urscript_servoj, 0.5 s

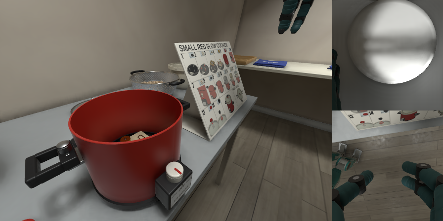R joints 86 87 -58 99 103 -101 99, 440 -378 302, 0 -1 -100, 43 -90 0, 40, tips 0 -29 146, 12 28 147, -12 28 147. L joints 108 86 -87 114 -72 86 104, 408 294 266, -1 0 -100, 57 82 -1, 126, tips 0 86 136, 12 -78 146, -12 -78 146. Torso joints 475. Base. Head -17 29. Camera 195 -26 273, 84 -25 -48, -29 -96 0
servoj([1.5056, 1.5266, -1.0049, 1.7290, 1.7988, -1.7661, 1.7281]) # right
rq_move(174) # right
set_thumb([0.000, -0.029, 0.146]) # right
set_index([0.012, 0.028, 0.147]) # right
set_middle([-0.012, 0.028, 0.147]) # right
servoj([1.8836, 1.5041, -1.5251, 1.9848, -1.2492, 1.4975, 1.8186]) # left
rq_move(0) # left
set_thumb([0.000, 0.086, 0.136]) # left
set_index([0.012, -0.078, 0.146]) # left
set_middle([-0.012, -0.078, 0.146]) # left
set_torso([0.475])
set_base([0.000, 0.000, 0.0000])
set_head([-0.2949, 0.5047])

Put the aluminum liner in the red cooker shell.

servoj([1.5066, 1.5281, -1.0039, 1.7304, 1.7997, -1.7661, 1.7287]) # right
servoj([1.9432, 1.2217, -1.4885, 1.9610, -1.2192, 1.4828, 1.8246]) # left
set_thumb([0.000, 0.122, 0.100]) # left
set_index([0.012, -0.108, 0.116]) # left
set_middle([-0.012, -0.106, 0.119]) # left
set_head([-0.2931, 0.5047])
